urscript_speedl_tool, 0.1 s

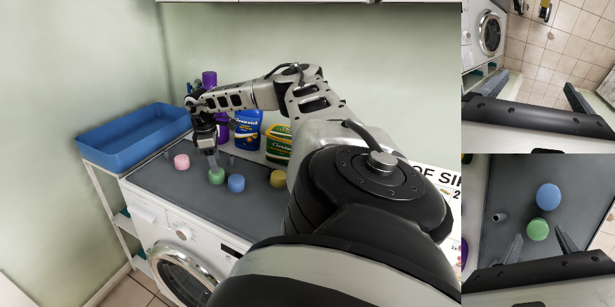R -49 432 581, 19 98 0, 0 0 -100, 66. L -365 64 -60, 0 100 0, -45 0 -89, 110. Base. Head -63 34. Camera 515, 0 56 83, 100 0 0

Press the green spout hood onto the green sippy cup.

speedl(in_tool([-0.011, -0.010, 0.059, 0.00, 0.00, 0.00]), a=5) # right
rq_move(102) # right
speedl(in_tool([0.000, 0.000, 0.000, 0.00, 0.00, 0.00]), a=5) # left
rq_move(0) # left
set_base([0.000, 0.000, 0.00])
set_head([0.00, 0.00])
